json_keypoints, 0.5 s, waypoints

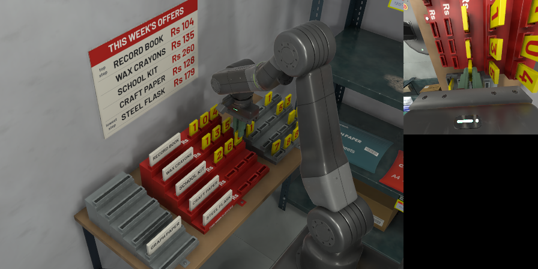R 497 -188 130, 0 0 -100, 100 -2 0, 7. Base. Camera -133 760 1129, 48 -58 -67, -77 -64 0
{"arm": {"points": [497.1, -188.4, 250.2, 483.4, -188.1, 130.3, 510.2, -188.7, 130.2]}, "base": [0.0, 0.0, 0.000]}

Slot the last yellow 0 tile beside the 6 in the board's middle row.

{"arm": {"points": [497.4, -188.0, 239.1, 476.3, -187.6, 119.2, 518.1, -188.4, 119.1]}, "base": [0.0, 0.2, 0.000]}
